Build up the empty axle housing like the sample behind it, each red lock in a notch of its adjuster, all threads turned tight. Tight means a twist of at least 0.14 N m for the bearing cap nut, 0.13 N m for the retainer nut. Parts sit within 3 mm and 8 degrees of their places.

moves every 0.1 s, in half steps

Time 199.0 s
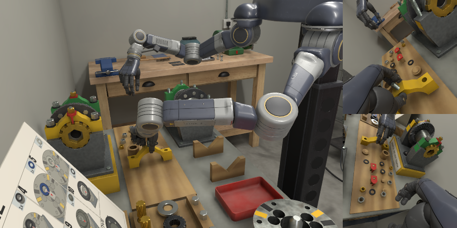C523 R455590535500600500468500405044t515517625i524576626m506576625r490540566l479539559e526564594 L477613444496599514528515405021t519452621i522415627m503416629r490460566l479461560e559568401

L502482501
L504480501
L504480501
L503476500
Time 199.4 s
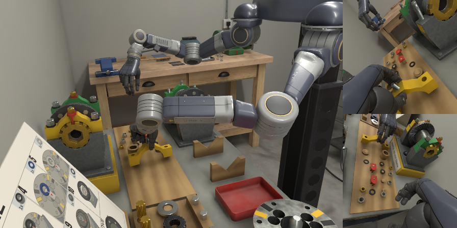C523 R455590535500600500468500405044t515517625i524576626m506576625r490540566l479539559e526564594 L477610444496599514528515405021t519452621i522415627m503416629r490460566l479461560e559567400

L503478500
L503482500
hold
hold
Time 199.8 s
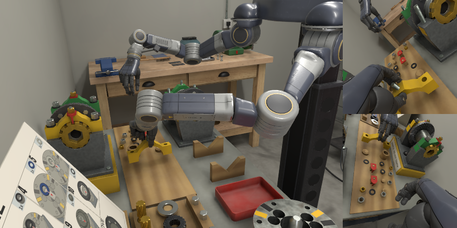C523 R455590535500600500468500405044t515517625i524576626m506576625r490540566l479539559e526564594 L477608444496599514528515405021t519452621i522415627m503416629r490460566l479461560e559566400

L503494500502500501500
hold
L503492500
L504482501
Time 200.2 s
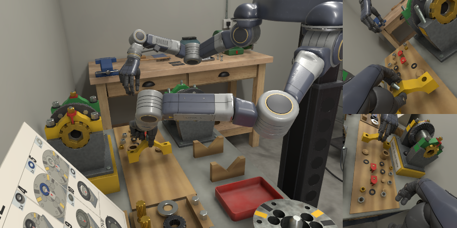C523 R455590535500600500468500405044t515517625i524576626m506576625r490540566l479539559e526564594 L477608444496599514528515405021t519452621i522415627m503416629r490460566l479461560e559566400

L504466501
L509448502502500501500
L514436509
L525428520503502503500e506478484
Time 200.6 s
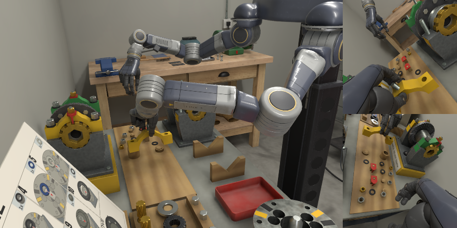C523 R455590535500600500468500405044t515517625i524576626m506576625r490540566l479539559e526564594 L479597446495599515528516405021t519452621i522415627m503416629r490460566l479461560e559563398

L535428529e510480482
L540432536504502501500e513488485
L544436541506502502500e511492486
L548442545e513496487
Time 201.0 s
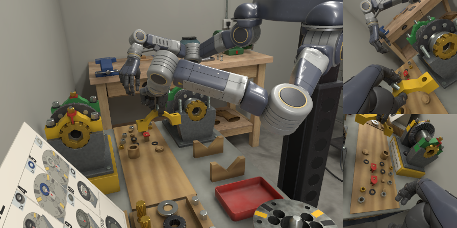C523 R456590535500600500468500405044t515517625i524576626m506576625r490540566l479539559e526564594 L488583454494598517526518405021t519452621i522415627m503416629r490460566l479461560e562561394

L553446546504500501500e512496489
L554452548504500501500e510496491
L554456550503502503500e506494492
L556458552503502503500e505496494
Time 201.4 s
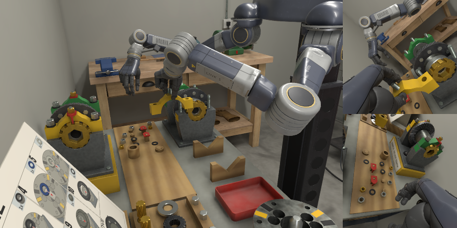C523 R456590535500600500468500405044t515517625i524576626m506576625r490540566l479539559e526564594 L499574465493598519525520405021t519452621i522415627m503416629r490460566l479461560e565560391

L557462553504502501500e503496497
L558466556504502501500e503498497
L559472557506502502500e500500500
L561478555e499502502
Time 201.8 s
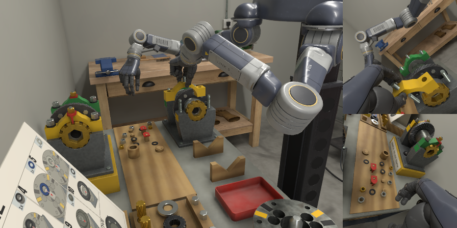C523 R455590535500600500468500405044t515517625i524576626m506576625r490540566l479539559e526564594 L510568476492597521524522406021t519452621i522415627m503416629r490460566l479461560e566559390

L557486553504502501500e496498502
L545500540
L529512524
L514508511
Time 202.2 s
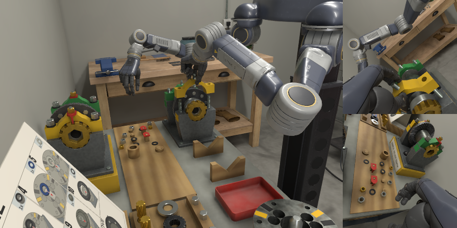C523 R456590536500600500468500405044t515517625i524576626m506576625r490540566l479539559e526564594 L520569485492597522523524406021t519452621i522415627m503416629r490460566l479461560e565560391

hold
L504496498502500501500
hold
hold
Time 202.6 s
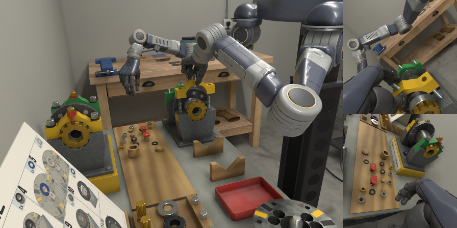C523 R455590535500600500468500405044t515517625i524576626m506576625r490540566l479539559e526564594 L520570485492597523523524406021t519452621i522415627m503416629r490460566l479461560e566560391

hold
hold
hold
hold
L503496497
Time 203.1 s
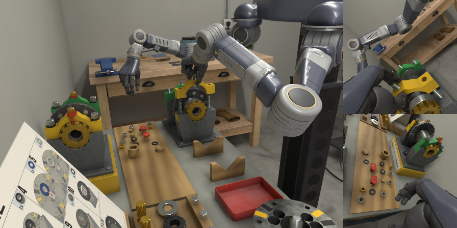C523 R455590535500600500468500405044t515517625i524576626m506576625r490540566l479539559e526564594 L520570485492597523523524406021t519452621i522415627m503416629r490460566l479461560e566560391

hold
hold
hold
L503498500502500501500
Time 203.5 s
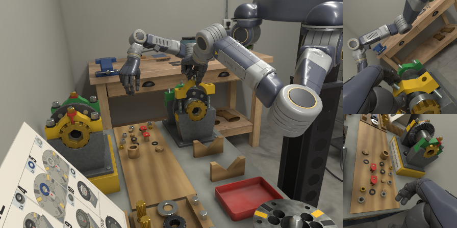C523 R455590535500600500468500405044t515517625i524576626m506576625r490540566l479539559e526564594 L520570485492597523523524406021t519452621i522415627m503416629r490460566l479461560e566560391

L502502501
L502506501
L503506500502498501500
L503508500
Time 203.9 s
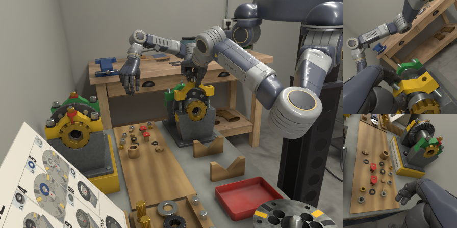C523 R455590535500600500468500405044t515517625i524576626m506576625r490540566l479539559e526564594 L519572485491597523523524406021t519452621i522415627m503416629r490460566l479461560e567562391

L504510498
L504512498
L504510498
L503504500
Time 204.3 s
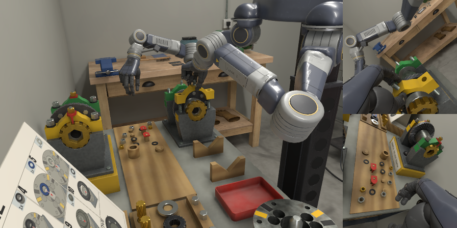C523 R455590535500600500468500405044t515517625i524576626m506576625r490540566l479539559e526564594 L520575485491597523524525406021t519452621i522415627m503416629r490460566l479461560e568564391

hold
hold
hold
Lm500486500
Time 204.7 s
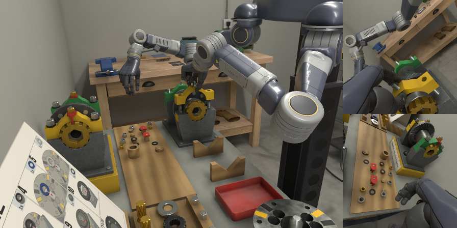C523 R455590535500600500468500405044t515517625i524576626m506576625r490540566l479539559e526564594 L519576486491597523524525406021t519452621i522415627m503416629r490460566l479461560e568565391

hold
Li500515499m500486499
Lt501479487i500517499m500486498
Lm500486497
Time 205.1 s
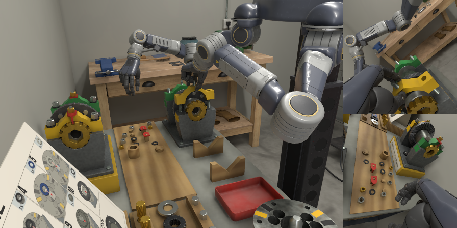C523 R455590535500600500468500405044t515517625i524576626m506576625r490540566l479539559e526564594 L519576485491597523524524406029t519450620i523412627m503398628r490460566l479461560e568565391

Lm500486497
Lm500486496
Li499518499m500486495
Lt501480488m500486494
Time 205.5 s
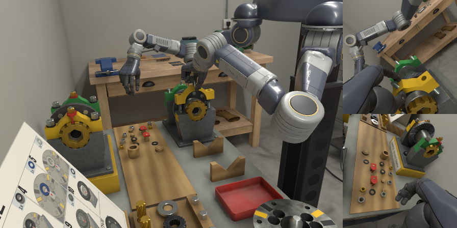C523 R455590535500600500468500405044t515517625i524576626m506576625r490540566l479539559e526564594 L519576485491597523524524406038t519449620i523412627m503379624r490460566l479461560e568565391

hold
hold
L504502498503500503500
L505510497506498505500
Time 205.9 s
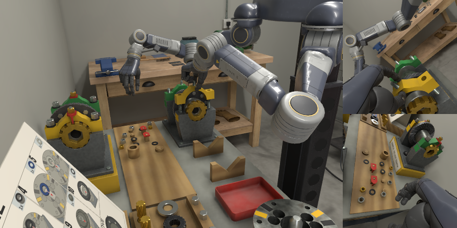C523 R455590535500600500468500405044t515517625i524576626m506576625r490540566l479539559e526564594 L519576485491597523524525406043t519450620i522413627m503370619r490460566l479461560e569565391

L505516497506498505500
L505520497505500504500
L501520498e516516500
L503520500e510510500
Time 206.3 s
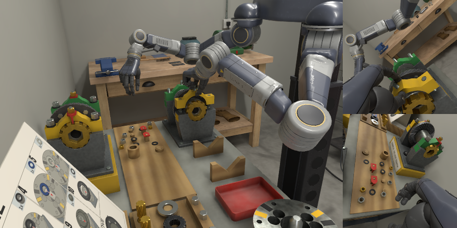C523 R456590535500600500468500405044t515517625i524576626m506576625r490540566l479539559e526564594 L520580485488596526524528407043t519449620i523412627m503370619r490460566l479461560e573570391

L503520500e509514502
L503518500e507514504
L503508500e506508502
L503500500e502502501
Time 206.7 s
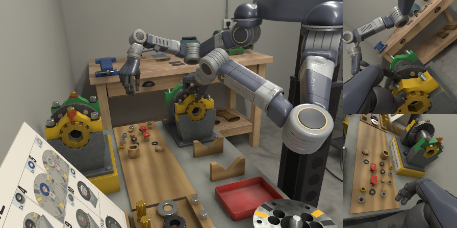C523 R456590535500600500468500405044t515517625i524576626m506576625r490540566l479539559e526564594 L520585485487596526524528407043t519449620i523412627m503370619r490460566l479461560e575572391

hold
hold
Lt495512505i500495500m500495498
Lt494520507i500494500
Lt493525507i500493500m500495498
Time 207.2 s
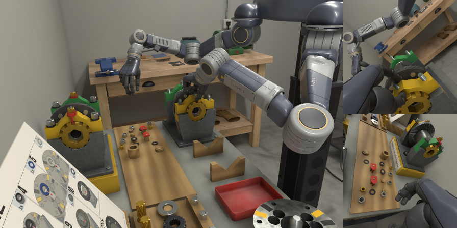C523 R456590535500600500468500405044t515517625i524576626m506576625r490540566l479539559e526564594 L520584485487596527524529407050t517452622i523408627m503366618r490460566l479461560e575572391

L501508498t493527505i500498499m500496498
R501500498 Lt494524504m500496498
Lt495520503i501495498m500496497
Lt496516502i501497499m500496497
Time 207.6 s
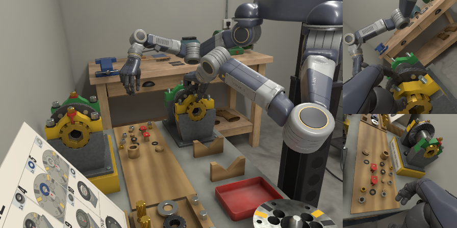C523 R456590536499600500468500405044t515517625i524576626m506576625r490540566l479539559e526564594 L520583485487595527524530408059t515459624i522409626m503361615r490460566l479461560e575572391

Lt497511501i502498499m500496498
Lt498506500i502499500
Lt498502500i500502501m500498498
Lt498503501i499506502
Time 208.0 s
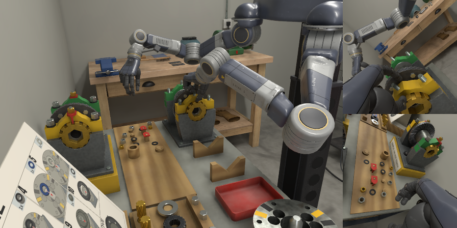C523 R456590535500600500468500405044t515517625i524576626m506576625r490540566l479539559e526564594 L520584485488595527524529407060t516457621i524408626m503356613r490460566l479461560e575572391

Li498505502m500497497
Lt498505502i499500501m500495495
Lt498504501i499498499
R501488498e497486500 L500496497i499494498e500490500
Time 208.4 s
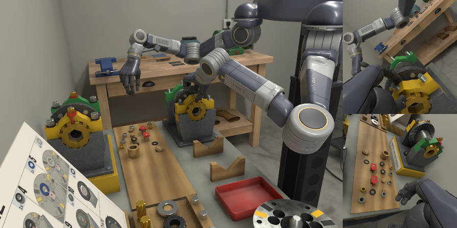C523 R456590535500600500468500405044t515517625i524576626m506576625r490540566l479539559e526564594 L520585485487595527524529407057t516456620i523410627m503356612r490460566l479461560e575573391

R501472498e497468500 L500478497t498504501i500497499e500474500
R503458500e498458499 L501462498i500500499m500495495e499460502
R504452501e497456497 L506456499i501502500e499456502
R504458501e497460497 L506460499i500501500m500495495e499460502
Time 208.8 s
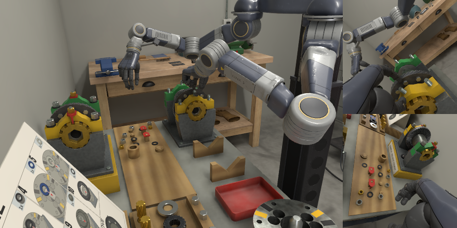C523 R456582535500600500468500405044t515517625i524576626m506576625r490540566l479539559e526556594 L520578485488596526524529407063t514459621i522409626m502354610r490460566l479461560e575565391

R503472500e498470496 L503472500i499500500m501495495e502470501
Lm501495495e500486503
R501498498 Li499499499m501496496
hold
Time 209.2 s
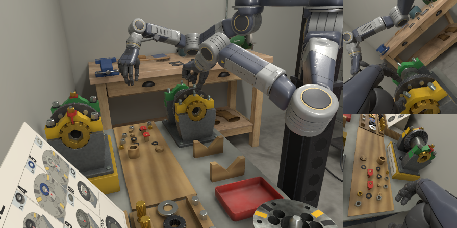C523 R456579535500600500468500405044t515517625i524576626m506576625r490540566l479539559e526552594 L520574485488596526524529407066t514459621i521409626m503348605r490460566l479461560e575561391

hold
Lm501501500
Ri500501500 Lm501501501
Rt500496501i499506501m499494497 Lm500503502
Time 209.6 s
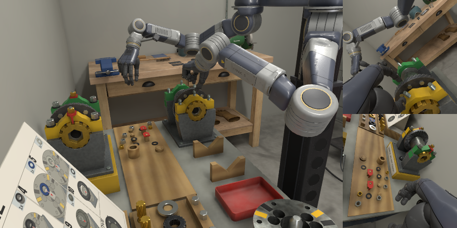C523 R456578535500600500468500405044t515517625i524576626m506576625r490540566l479539559e526552594 L520574485488596526524529407066t514459621i521408625m504349604r490460566l479461560e575561391

Rt500486501i497516501m499479485 Lm500504504
Rt500477500i494522500m499469465 Lm500504503
Rt500477498i494519498m500477459
Rt500485497i495512497m501491469
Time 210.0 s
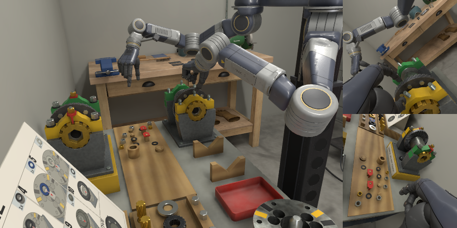C523 R456578535500600500468500405063t515494625i518600626m505545590r490540566l479539559e526552594 L520574485488596526524529407064t514459621i521408625m504353608r490460566l479461560e575561391

Rm501498488
Rm501500495 Lt500499500
Rm500500497
hold
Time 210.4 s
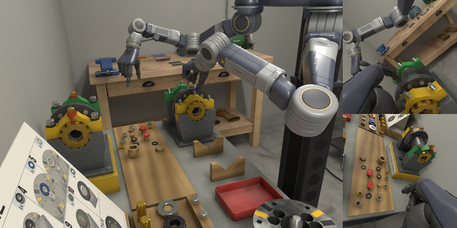C523 R456578535500600500468500405071t515488623i515604624m506543575r490540566l479539559e526552594 L520574485488596526524529407063t514459621i521408625m504353608r490460566l479461560e575561391

hold
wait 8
R505506494500514500500t500514501i499492501 L504492480497494497500t501524503i494516500m499552518
R507514488500528500500t500516500i499488501 L506484455494488498500m500594496
R507520485500534500500t500515496i500489500 L506476433493482496500m502589458
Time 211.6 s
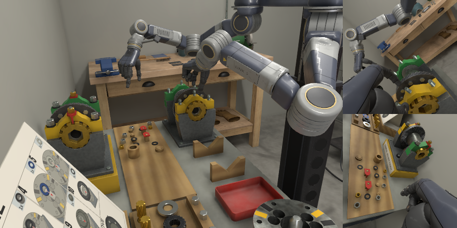C523 R456580534500600500459500409055t515500624i515595627m506543574r490540566l479539559e528554595 L520573480487596524528526408045t515476624i516421625m502411624r490460566l479461560e577560389

R508520484500534500500t500512489i500494498 L506470417489478494500i499503500m504545451
R508520484500536500500t501511484i500492488 L506468409488476493500e539464465
R507522485500536500500t501510487i501489482 L507468407489476491500e542462465
R507522485500536500500t500505493i501490485e510514503 L507468407489476491500m500500498e543462470
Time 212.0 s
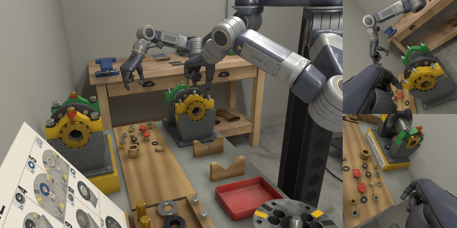C523 R457585531500600500436500423032t516516608i515581614m506543574r490540566l479539559e531559595 L521566461489598514546517413027t515483624i515424625m506456575r490460566l479461560e587553382

R508522484500536500500t500503498i501491493e508512499 L507468407489476491500m500500499e539464475
R507520485499536502500t501504500i501496499e507514495 L505468406489474491500e536464478
R507520485499536502500t500501500i500499500 L505470406491474490500e532464483
R507520485500536500500t500505499i500497499m500500499r500501499l500501499 L506470411491476490500e528464485
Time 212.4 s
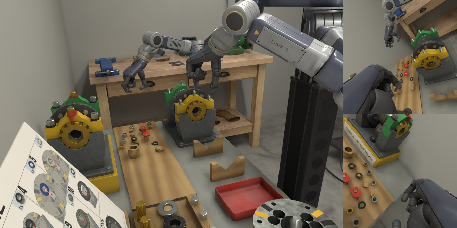C523 R458589528500600500419500441024t517519607i517574608m506543574r490540566l479539559e533562595 L521560442493600506561509421028t515483624i515424625m506456574r490460566l479461560e596546377

R507522482500536500500t500501500i500498500m501500500r500501500l500501500 L505472421492480491500e523466488
R507522485500536500500t500502499i500496499m500500499 L503480440494484492500e515474492
R507520485500536500500t500506499i501493498m500500497r500500498l500500498 L503486461497490495500e509482495
R507520485500536500500t500500501i500501500m500500501r500499501l500499500 L503492481
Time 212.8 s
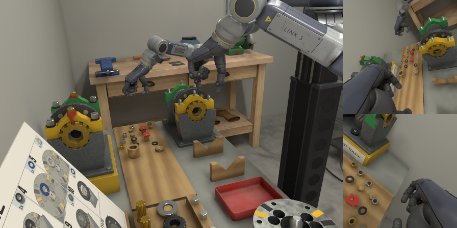C523 R459594524500600500406500465020t516522606i517570607m506543573r490541565l479540559e533566591 L522555426500600500572501430028t515483624i515424625m506456574r490460566l479461560e600540375

R506520487502536501500t500498501m500500502 L502496494498498499500
R507522485502536501500m500500502
R507522485499536502500
R507522485500536500500
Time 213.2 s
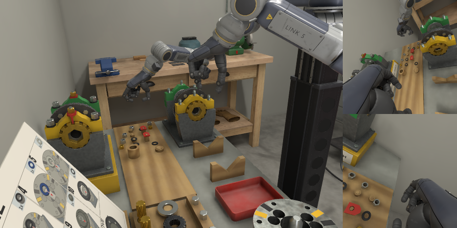C523 R460600521499600500400499495021t516522607i517572607m506543574r490540566l479539559e531570585 L522554424501600500573499431028t515483624i515424625m506456574r490460566l479461560e600539375

R507520485500536500500
R507520485500536500500e484506463
R506522487500536500500e484504463
R506522487500536500500e484506460
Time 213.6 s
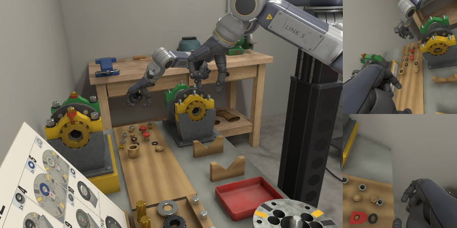C523 R461604517499600500402499520021t516522607i517572607m506543574r490540566l479539559e528572577 L522554425501600500573499431028t515483624i515424625m506456574r490460566l479461560e600539375

R507522485500536500500e485508459
R507522485502536501500e486506457
R506520487502536501500
R506516489500532500500
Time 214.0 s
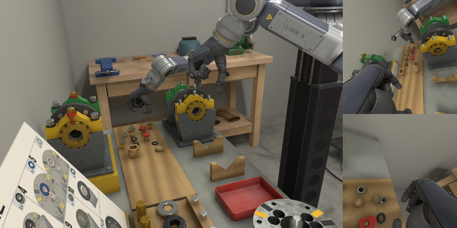C523 R462609514499600501411499546021t516522607i517572607m506543574r490540566l479539559e525574568 L522554425500600500573500431028t515483624i515424625m506456574r490460566l479461560e600539375

R505514491500526500500
R504508495500514500500
hold
hold
hold
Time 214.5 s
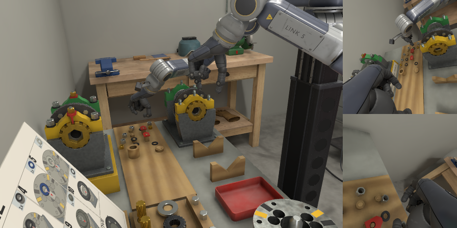C523 R463612512499600501419499559021t516522607i517572607m506543574r490540566l479539559e524574563 L522554425500600500573500431028t515483624i515424625m506456574r490460566l479461560e600539375

hold
R500500503 L500500503
hold
R500500503 L502500504
L502498504
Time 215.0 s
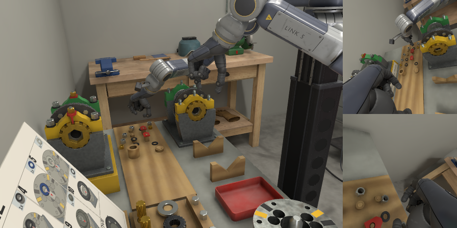C523 R463612513499600501419499559021t516522607i517572607m506543574r490540566l479539559e524574564 L522555425501600500573500431028t515483624i515424625m506456574r490460566l479461560e600539375

hold
hold
R502498501e489484507
Re475462518
Re465446523
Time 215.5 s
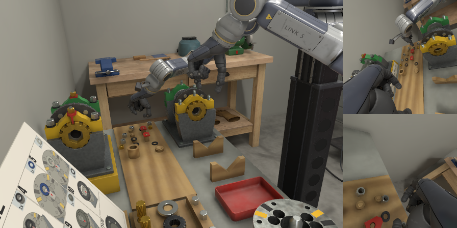C523 R463612512499600501419499559021t516522607i517572607m506543574r490540566l479539559e522570565 L522555425500600500573500431028t515483624i515424625m506456574r490460566l479461560e600539375

Re462438521
Re463434516
Re465430510
Re468428504
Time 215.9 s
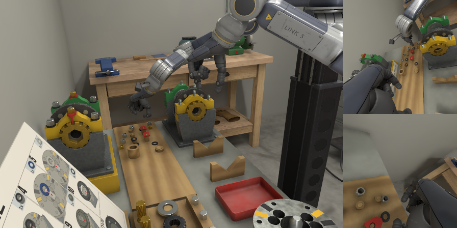C523 R463612513499600501419499559021t516522607i517572607m506543574r490540566l479539559e514556569 L522555425500600500573500431028t515483624i515424625m506456574r490460566l479461560e600539375

Re470426499
Re474428491
Re481440489
hold
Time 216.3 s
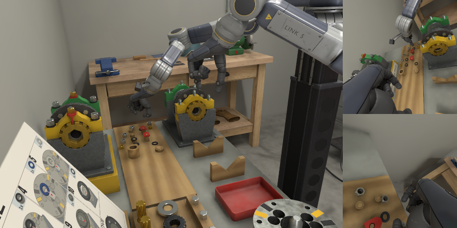C523 R463612513499600501419499559021t516522607i517572607m506543574r490540566l479539559e509541569 L522555425500600500573500431028t515483624i515424625m506456574r490460566l479461560e600539375

hold
hold
R503516503
R502532501
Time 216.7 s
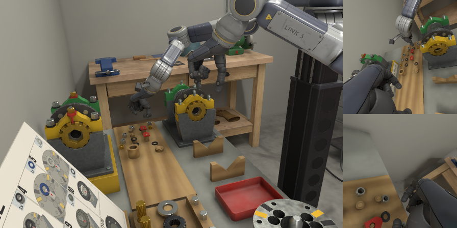C523 R463613513499600501419499559021t516522607i517572607m506543574r490540566l479539559e509541568 L522555425500600500573500431028t515483624i515424625m506456574r490460566l479461560e600539375

R502534501
R500528503e501510493
R502516501499500502500
hold
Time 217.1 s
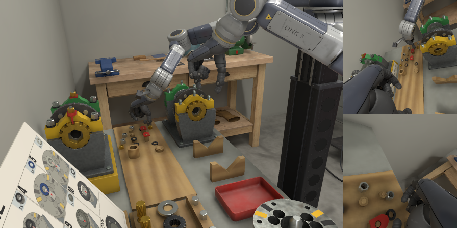C523 R463619513499600501419499559021t516522607i517572607m506543574r490540566l479539559e509544567 L522555425500600500573500431028t515483624i515424625m506456574r490460566l479461560e600539375

hold
hold
R502512501
R503524500
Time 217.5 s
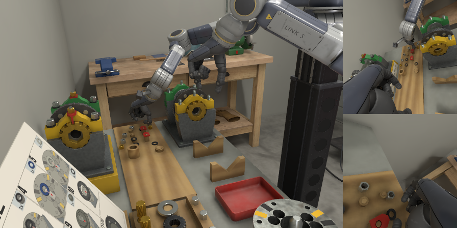C523 R463621513499600500419499559021t516522607i517572607m506543574r490540566l479539559e509544567 L522555425500600500573500431028t515483624i515424625m506456574r490460566l479461560e600539375

R503530500
R503528500
R502526501
R502522501
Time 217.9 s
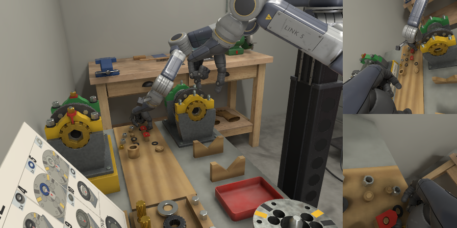C523 R463626512499600500419499559021t516522607i517572607m506543574r490540566l479539559e510548566 L522555425500600500573500431028t515483624i515424625m506456574r490460566l479461560e600539375

R502512501
hold
hold
Rt501504500i500496500
Rt501505500
